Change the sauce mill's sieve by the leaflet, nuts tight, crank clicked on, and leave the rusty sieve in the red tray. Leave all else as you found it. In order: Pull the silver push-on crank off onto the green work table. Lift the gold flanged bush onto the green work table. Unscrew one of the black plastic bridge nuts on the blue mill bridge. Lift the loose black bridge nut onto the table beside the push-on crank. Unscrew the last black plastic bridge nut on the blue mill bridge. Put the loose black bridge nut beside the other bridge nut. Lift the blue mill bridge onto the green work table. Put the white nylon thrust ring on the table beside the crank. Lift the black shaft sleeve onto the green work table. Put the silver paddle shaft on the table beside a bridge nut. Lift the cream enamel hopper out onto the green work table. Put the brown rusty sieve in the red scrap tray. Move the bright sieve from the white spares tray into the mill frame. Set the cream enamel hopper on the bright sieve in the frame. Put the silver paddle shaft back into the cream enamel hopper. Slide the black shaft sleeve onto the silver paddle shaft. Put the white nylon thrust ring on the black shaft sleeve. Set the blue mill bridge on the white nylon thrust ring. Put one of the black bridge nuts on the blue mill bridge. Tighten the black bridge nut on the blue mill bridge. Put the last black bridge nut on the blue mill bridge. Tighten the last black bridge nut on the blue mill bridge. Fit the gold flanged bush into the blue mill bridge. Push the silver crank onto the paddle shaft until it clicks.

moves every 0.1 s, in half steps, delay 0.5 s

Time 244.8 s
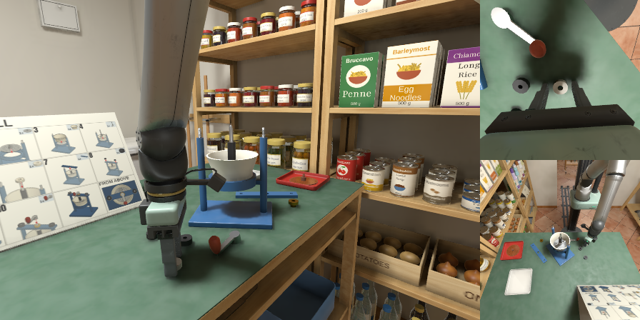C513 R467573350501600500508500400046e499442306

hold
hold
hold
R500486500
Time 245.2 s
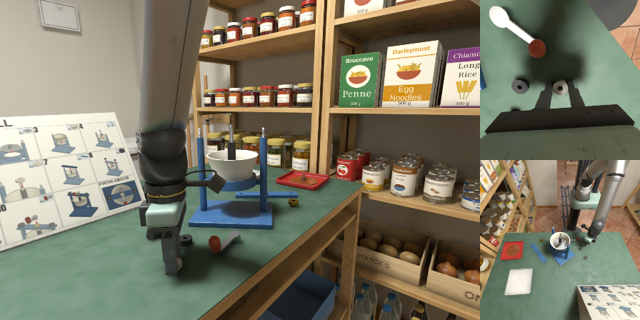C513 R467573350501600500508500400028e499442306

R501470503
R506446510
R512424523500502500500
R519412536
R523410545500502500500
R525410549
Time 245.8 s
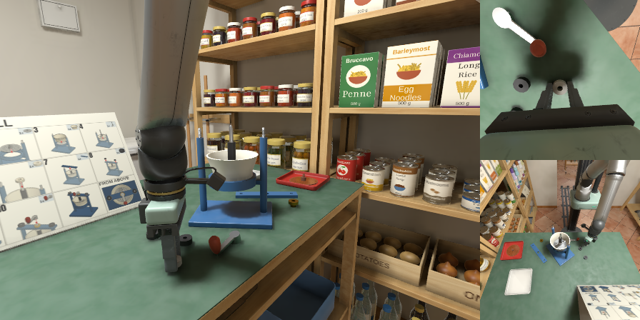C513 R467570350501600500508500400028e500440305

R527410550500502500500
R526414552e528482495
R528416555500502500500e522488498
R528416555500502500500
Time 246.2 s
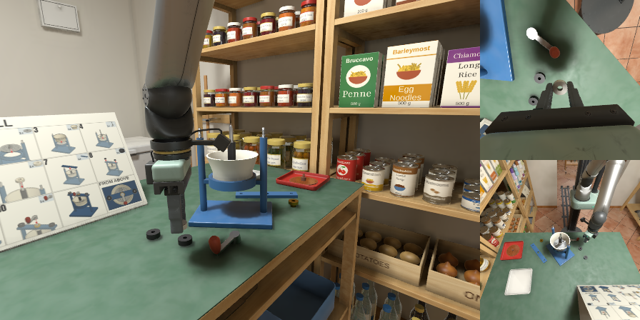C513 R470554356500600500507500400028e507434303

R529418558500504500500
R530420561
R533422563499502497500
R536426566
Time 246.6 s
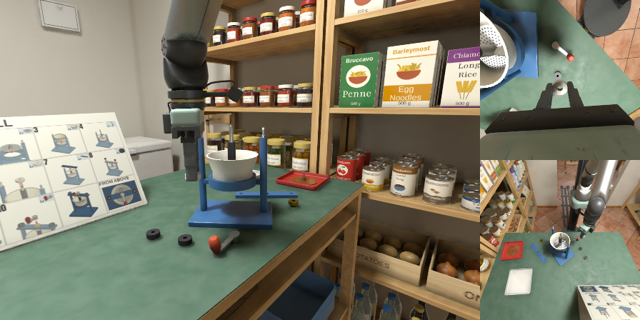C513 R477532369500600500506500400028e516428302

R534434570500502500500
R534450570
R534470565500502500500
R525496549
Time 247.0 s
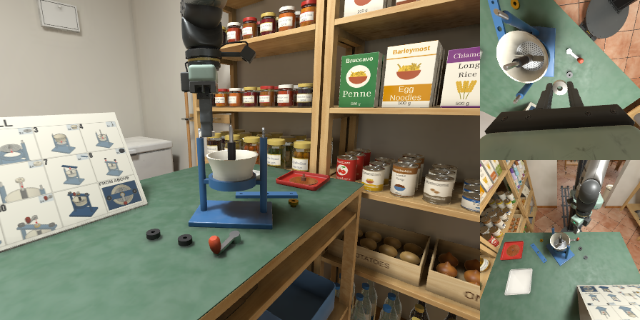C513 R482516381500600500504500400028e520427304

R514514529
R503512511
R501504503
hold
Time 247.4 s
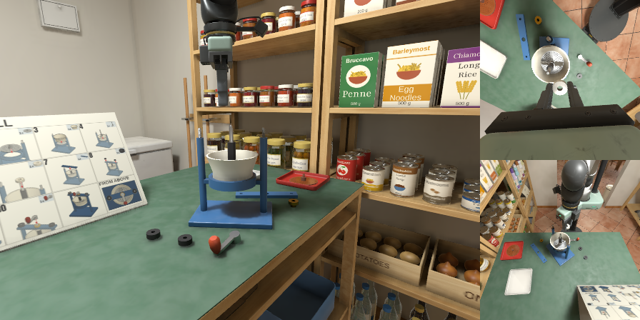C513 R491502398501600500502500400028e522432314

hold
hold
hold
hold
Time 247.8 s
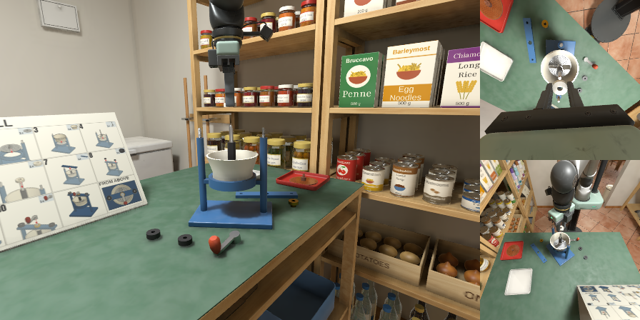C513 R493504402501600500502500400028e522434317

R500512500
R500526500
R500540500
R501546498
R500538500
R500528500
R500526500
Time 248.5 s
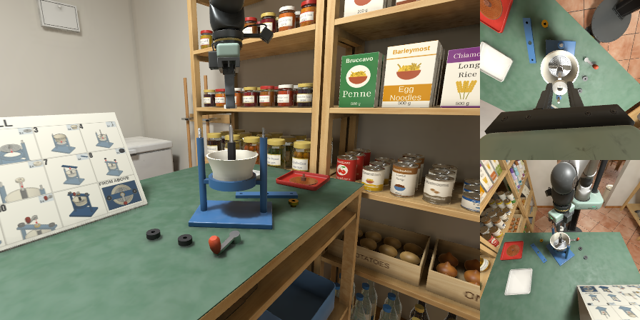C513 R493506402501600500502500400028e522434317

R500530500
R500536500
R500540500
R500530500
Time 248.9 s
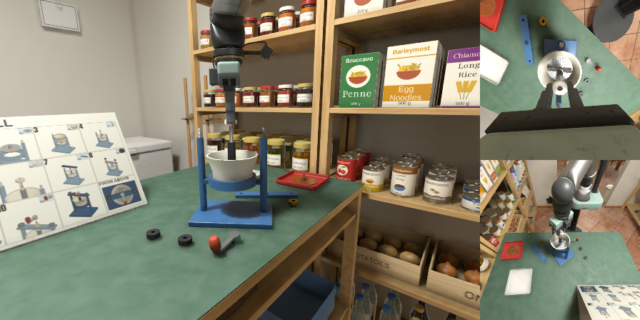C513 R493515402501600500502500400028e521435318

R502516501
R500508500
R500502500
hold
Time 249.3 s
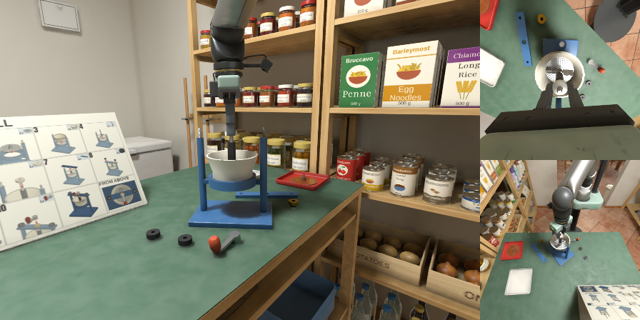C513 R493523402501600500502500400028e520437320

hold
R500502500500500500518
hold
hold
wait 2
